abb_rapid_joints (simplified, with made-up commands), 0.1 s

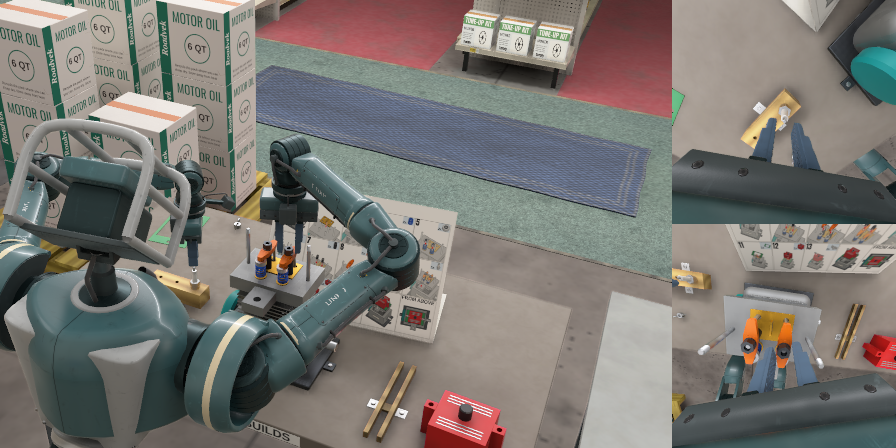R joints 112 31 -87 94 -70 103 -135, 442 -115 286, 0 0 -100, 36 -93 1, 24. L joints 103 33 -106 88 101 -82 -8, 513 159 127, 0 0 -100, -87 -50 0, 22. Torso joints 284. Base. Camera -722 -667 1165, 79 31 -54, 39 -92 5
T_ROB_R: MoveAbsJ [111.8,31.3,-86.8,94.4,-70.2,102.8,-135.2], v10, fine, tool0;
T_ROB_R: g_MoveTo 24.0;
T_ROB_L: MoveAbsJ [103.1,33.1,-106.1,87.7,101.4,-81.7,-7.9], v10, fine, tool0;
T_ROB_L: g_MoveTo 22.2;
Set_torso [283.7];
Set_base [0.0,0.0,0.0];

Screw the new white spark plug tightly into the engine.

T_ROB_R: MoveAbsJ [109.4,31.4,-83.9,94.9,-71.9,104.4,-161.3], v150, fine, tool0;
T_ROB_L: MoveAbsJ [103.1,33.1,-106.1,87.6,101.4,-81.7,-8.0], v10, fine, tool0;
Set_base [0.1,-0.1,0.0];
